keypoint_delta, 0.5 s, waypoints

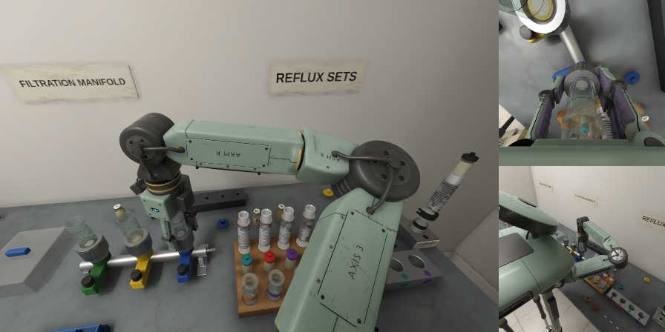R -161 383 288, 0 100 0, 29 0 96, 50. Base. Camera 1353, 0 55 83, 100 0 0

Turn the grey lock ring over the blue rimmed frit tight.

R500500500464500556536500444 B500500500
